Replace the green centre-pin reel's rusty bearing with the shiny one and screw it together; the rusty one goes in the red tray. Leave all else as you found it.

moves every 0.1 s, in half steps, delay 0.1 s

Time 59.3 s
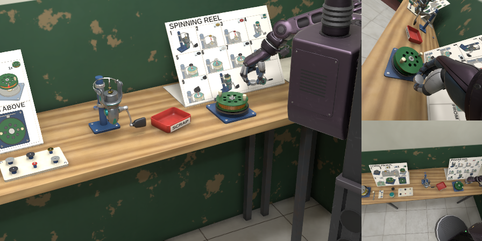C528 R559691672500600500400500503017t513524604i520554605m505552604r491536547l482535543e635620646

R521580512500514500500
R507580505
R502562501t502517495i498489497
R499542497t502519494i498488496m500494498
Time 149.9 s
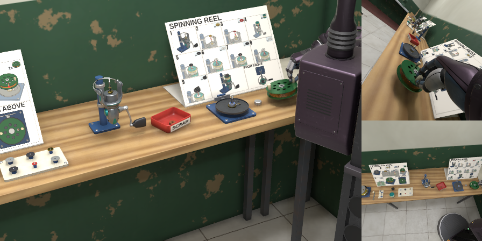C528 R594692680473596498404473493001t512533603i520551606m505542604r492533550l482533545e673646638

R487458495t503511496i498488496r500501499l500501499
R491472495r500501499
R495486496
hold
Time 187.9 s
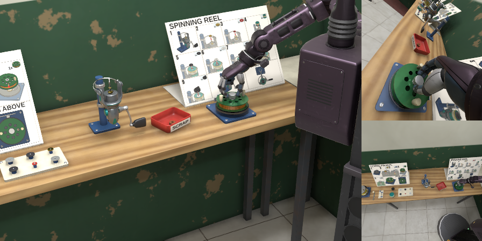C528 R540697659500600501401500485026t513520605i519558605m506558605r492534555l482533549e620619662

R499500497500424500500
R501500498500402500500
R500498496499390502500
R500498496499388502500
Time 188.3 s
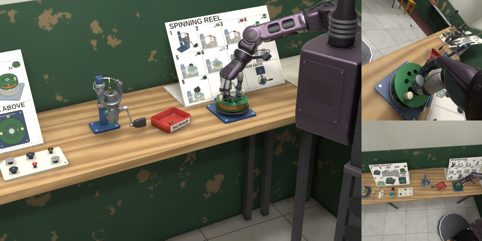C528 R540696659500600500425500433026t513520605i519558605m506558605r492534555l482533550e618632663

R499500497500394500500e405510490
R499500497501408498500e403482485
R499500497503440499500
R499500497503474499500e470486495
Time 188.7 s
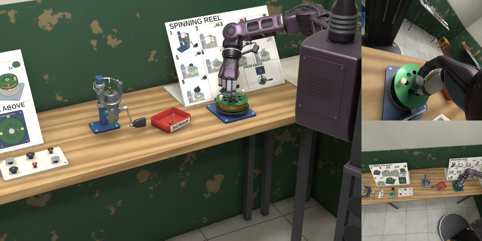C528 R540696659500600499485499401026t513520605i519558605m506558605r492534555l482533550e601635661

hold
hold
hold
hold
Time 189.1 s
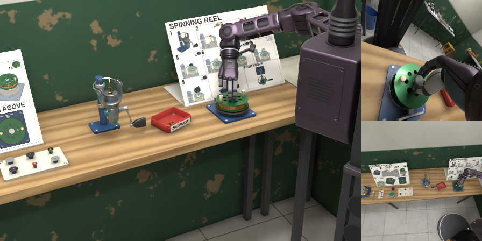C528 R540696659500600499490499400026t513520605i519558605m506558605r492534555l482533550e597633660

hold
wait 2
R499500497t500506500i501496500m500495500
hold
Rt500503500i500496500m500495500
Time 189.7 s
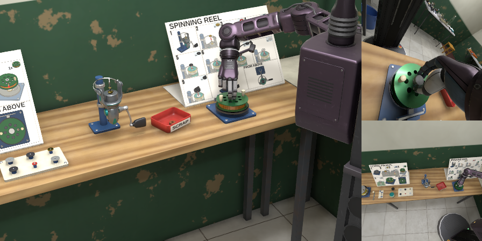C528 R539697659500600500490500400022t513522605i520556605m506556605r492534555l482533550e597633660

Rt500500499i500496500
Rt500510497i499497499m499496498
Rt501519494i499494498m499493497r500500498l500500498
Rt502525492i498491497m499490496l501500498
Rr500500497
R501498496500520500500i499490497l501501498
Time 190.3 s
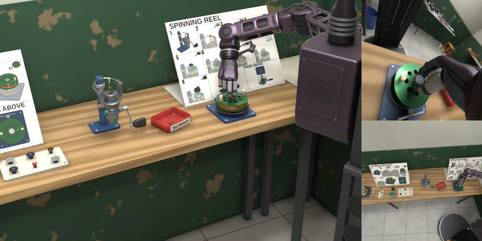C528 R539697659500600500490500400017t512524604i520554605m505553605r492534553l482533548e597633660

R501498496500558500500i499490497m500491496r500500498
R501498496502590501500r500500498l500500498e580482514
R501498498502608501500
R501498498500612500500t504522492r500500498l500500498e583466506
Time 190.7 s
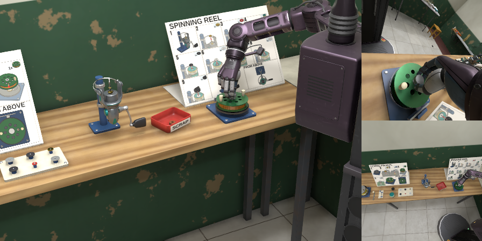C528 R540697659500600501449501414017t511524604i520554605m505553605r492534551l482533546e606632662

R499498497499612502500
R500498496499598502500m500490496r500500498l500501498e536440495
R500498496499570502500
R498498495499548502500
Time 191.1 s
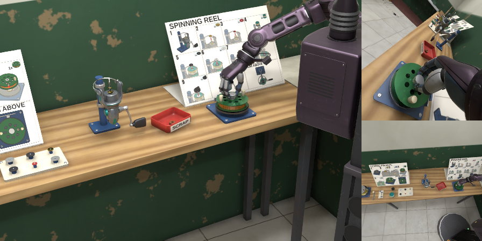C528 R540697659500600500404500473017t511524604i520554605m505553605r492534549l482534544e618620662

R500498496500540500500t505522492r500501499l500501499e477444487
R500498496500538500500
R500498496501536498500e500488496
R498500493501540498500e525528507
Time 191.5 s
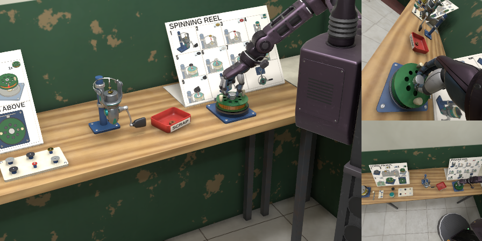C528 R540697659500600500400500497017t511524604i520554605m505553605r492534548l482535543e615612660

R498500493501560498500t506523492r499501499e542574514
R500498496502584501500e534588511
R498498499502602501500
R499498497502612501500
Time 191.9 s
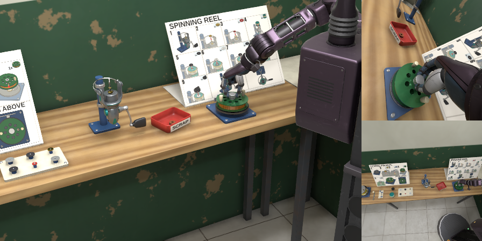C528 R540697659500600499409501542017t510525604i520554605m505554605r491535547l482535543e621623662

R497498497502616501500t507522492r500501500e421508500
R497498497503614499500e392474491
R495500496501614498500e372444477
R497498497503616499500e364424459
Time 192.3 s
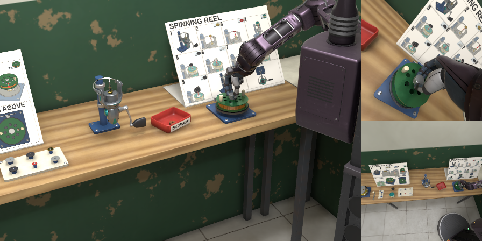C528 R540697659500600499467501594017t512525604i520554605m505554605r491536547l482535543e607625662

R496498499503618497500e368426443
R496498499501616496500i498489496e384446439
R498496499501614498500e406468443
R497496501501604498500e425482450
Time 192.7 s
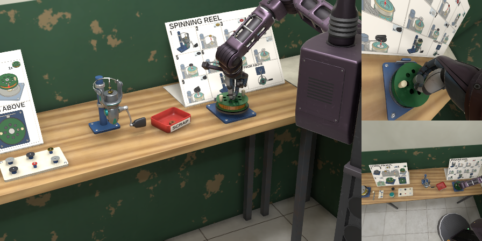C528 R540697659500600499546501589017t513525604i520555605m505553605r491536547l482535543e583612652

R496496500503572499500
R496496500503534499500e477498483
R498496499500510500500
hold
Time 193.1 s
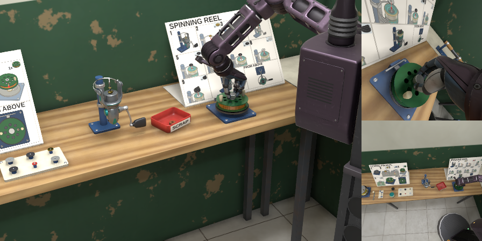C528 R540697659500600500578500562017t513525604i520555605m505553605r491536547l482535543e572610646

hold
R497498501501486498500t503515496i499493498m500493497e496490494
R497498501501470498500t501503499i500498499m500498499
R497498501500444500500t500499500i500502500m500502500
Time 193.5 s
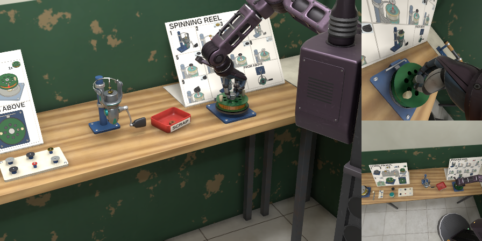C528 R540697659500600500575500566017t513524605i520555605m505553605r491536547l482535543e572610645

R499498502500420500500t500497500i500503500m500504500
R500498500500400500500t500497500i500504500
R501498498500392500500i500502500m500502500e564490533
R500498496500388500500i500499500e598522559
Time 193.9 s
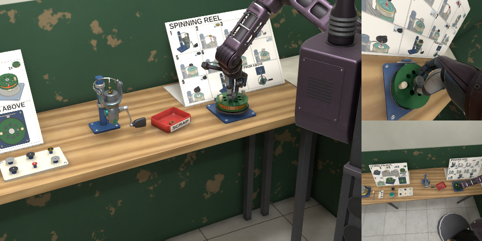C528 R539697659500600500527500596025t513521605i520559605m505557605r491536547l482535543e577604646

R500500496500388500500e624550569
R501500498499388502500t500499500i500499500m500501500r500500501l500500501e639564562
R501500498499388502500l500500502e642570548
R501498498501388503500i500501500r500500501l500500502e630568528
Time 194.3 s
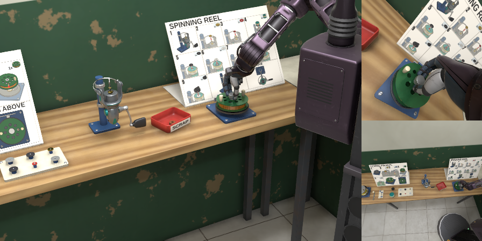C528 R539697659501600499450501587025t513520605i520557605m505558605r491536548l482535543e599612658

R502498501502390501500r500497503l501498504e608554513
R501500503502402501500t499500500r500499503l500499503
R499498502499416502500
R500500500497426501500r500500502l500500501
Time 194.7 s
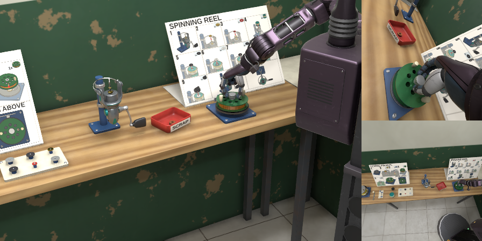C528 R540697659501600500405501531026t513519605i520558605m505559605r491534551l482534547e619621662

R499496502499438502500l500500501e481460495
R497496503501450503500r500500502l500500501e497498501
R498498499502456501500r500500502l500500501
R501500498500454500500l501500501e527564508
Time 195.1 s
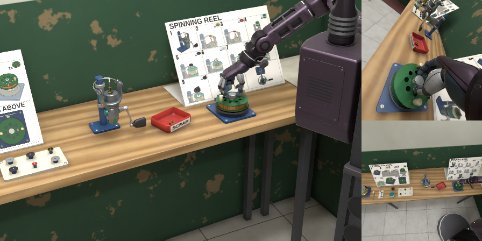C528 R539697659500600500400500490026t512519605i520558605m505559605r492534553l481534548e617615661

R501498498500450500500r500500502
R503500499500428500500
R499500497500404500500l500499501
R499500497499390502500
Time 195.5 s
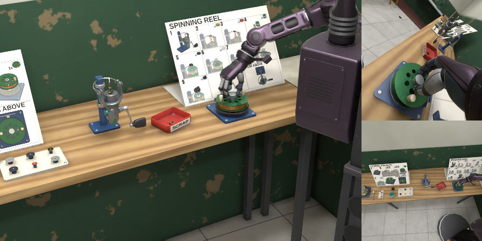C528 R540697660501600500414501449026t512519605i520558605m505559605r492534555l482534549e619627663

R497498497499390502500
R500498496500392500500
R500500496501406498500e407494486
R499500497503440499500
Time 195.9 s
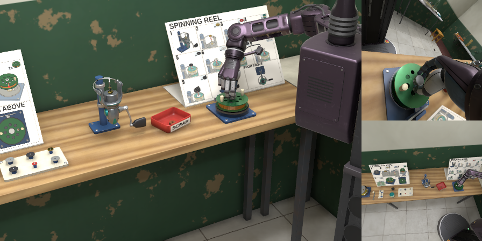C528 R540697659499600499472499404026t512519605i520558605m505558605r492534555l482533550e605635662

R498496499503476499500
R503498499
hold
hold
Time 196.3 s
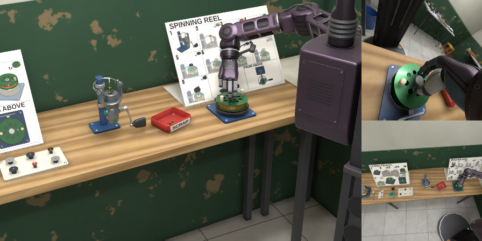C528 R540697659500600499490499400026t512519605i520558605m505558605r492534555l482533550e597634660

Rt500506500i500496500m500495500
hold
Rt500506500m500495500
Rt500500499i500496500
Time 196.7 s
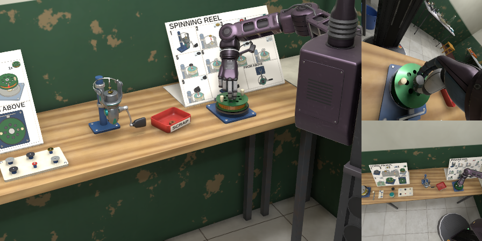C528 R540697659500600500490500400020t512522605i520555605m505555606r492534555l482533550e597634660

Rt501507498i499499500m500498499
Rt502516495i499495498m500494497r500500498l501500498
Rt503524492i498492497m500491495
Rt503524492i499490497m499490496r500500498
R501498498500520500500r500500498l501500498
R501498498502558501500t503522492r500500498e551486511
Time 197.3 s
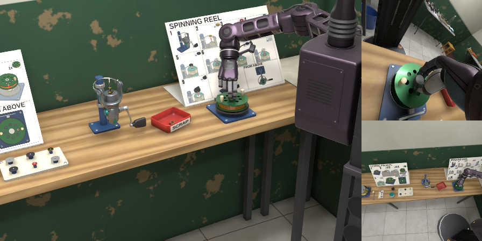C528 R539697659500600500490500400017t512524604i520554605m505554605r492534553l482533548e597634660

R501498498502590501500r500500498l500500498
R501498496500608500500r500500498l500500498e590474511
R501498496499610502500
R499498497502610501500r500500498l500501498e565454499
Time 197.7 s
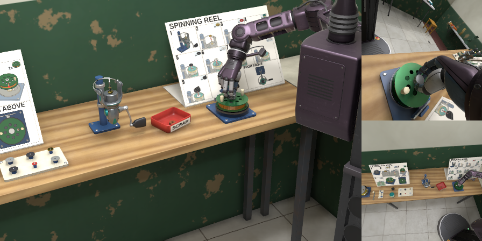C528 R540697660501600500440501420017t511525604i521554605m504553605r492534551l482533546e610630662

R499498497501596503500
R500498496499572502500e506436489
R500498496499550502500r500501498l500501499
R499498497500540500500e479448483
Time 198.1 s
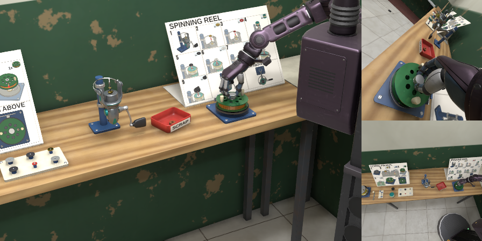C528 R540697659500600500403500474016t511524604i520554605m504553605r492534549l482534544e618620663

R499498497500538500500e488468487
R500498496500536500500e505496493
R498500493499544497500e526534506
R498500495501568498500t506522493r500501499e538574512
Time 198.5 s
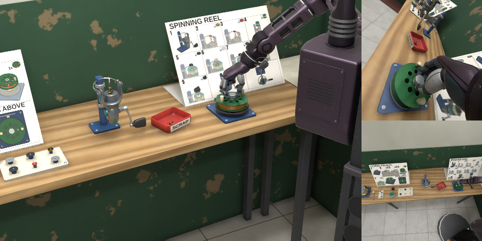C528 R540697659500600500400500501016t510525604i520554605m504553605r492535547l482535543e616613660

R499498497503588499500
R500498500502604501500e489562506
R498498499502614501500t507521492i498490496m501489495
R496498499502618501500e419512499
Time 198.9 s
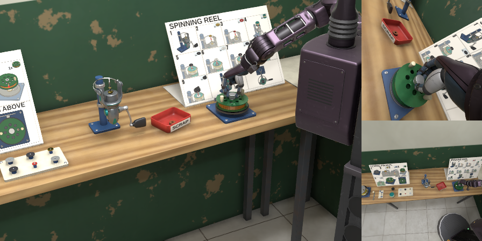C528 R540697659501600499415501553017t511525604i520554605m504554605r492536547l482535543e620626662

R497498497503616499500e391474488
R497498497501616498500e369436474
R496498499501616496500e361418454
R496496499503618497500e368426441
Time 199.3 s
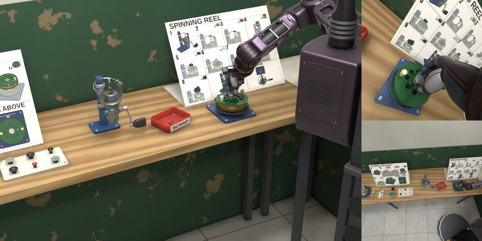C528 R540697659499600499481501598017t512525604i520555605m505554605r492536547l482535543e600622660

R498496499503616497500e391450439
R497496501503612499500e410470444
R497496501501598498500e430484452
R497496501501564498500
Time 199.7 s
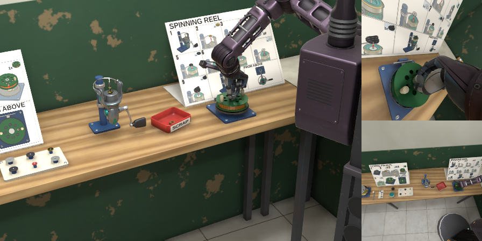C528 R540697659500600500558501582017t513524604i520554604m506553605r492536547l482535543e578611649

R497496501501528498500
hold
hold
R497496501500488500500t503518494i498491497m499492497e495486492
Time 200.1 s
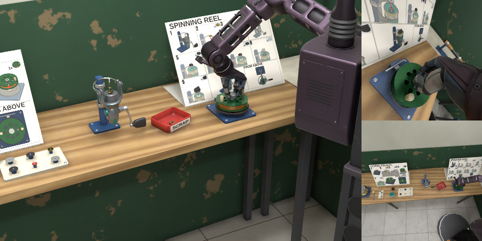C528 R540697659500600500579500562017t513524604i520554604m506553605r492536547l482535543e573611646

R499498502500472500500t501507498i499497499m500497499
R499496502501444498500t500499500i500501500m500501500
R499498502501418498500t500497500i501503500m501503500
R498498499500400500500t500498500i501503500m500503500
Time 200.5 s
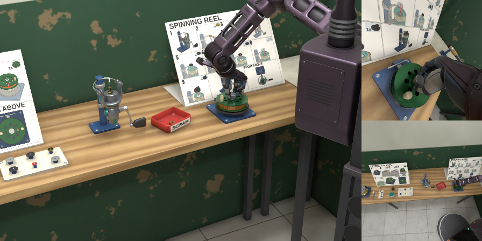C528 R540697659500600500565500576019t513522604i520555604m505554605r492536547l482535543e573608645

R501498496500392500500i500501500m500502500e566490536
R502498494500388500500i500499500m500501500e599522559
R501500496500388500500e626552569
R501500498499388502500t500499500m500501500r500500501l500500501e639568562
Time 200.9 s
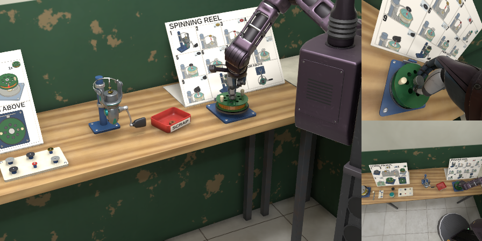C528 R540697659500600500497500600024t513520604i520557604m505557605r492536547l482535543e586606652

R500498500499388502500i500501500r500498502l500499503e642572548
R500498500502388501500i500501500e629570528
R502498501502390501500r500498503l500499503e608558513
R502500501501402503500i500501501m500501500r500500504l501499503
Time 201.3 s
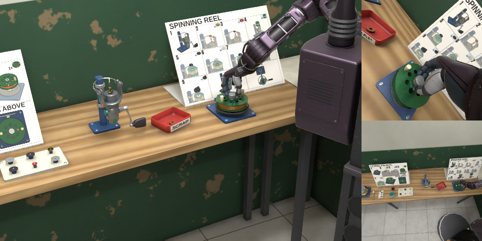C528 R539697659501600499427501568025t513520604i520557605m505558605r492534549l482534545e612619662

R500498500499418502500r500500504l501499503
R500500500500426500500
R499498502500438500500r500500503e484468496
R498496506501446503500r500500502l500500501e501506503
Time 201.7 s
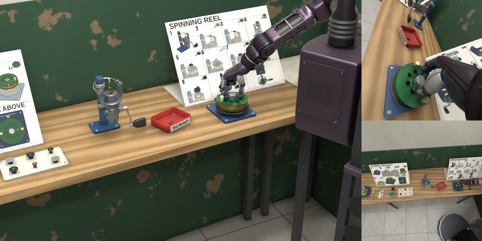C528 R540697659501600500401501513026t513520604i520558606m505559605r492533553l482532549e619618661

R497498501499450502500e517546506
R501500498500450500500e521566508
R501500496500438500500
R501500498500416500500
